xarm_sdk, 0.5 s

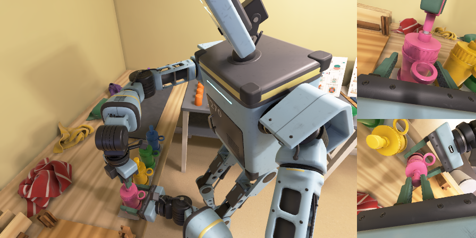R 500 77 172, 0 0 -100, -52 85 0, 19. L 500 77 71, 78 -60 -17, -61 -80 -1, 80. Base. Camera 445 464 718, -26 -75 -61, -95 32 1
right.set_servo_cartesian([500.2, 77.2, 172.2, -180.0, 0.2, -148.5])
right.set_gripper_position(147)
left.set_servo_cartesian([500.4, 77.3, 71.3, -178.0, -80.2, -39.3])
left.set_gripper_position(620)
base.move(0.0, 0.0, 0.0)

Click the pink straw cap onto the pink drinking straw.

right.set_servo_cartesian([500.6, 77.0, 175.2, -180.0, 0.2, -148.5])
right.set_gripper_position(279)
left.set_servo_cartesian([444.6, 120.2, 70.8, -177.9, -80.1, -39.4])
base.move(0.1, 0.0, 0.0)
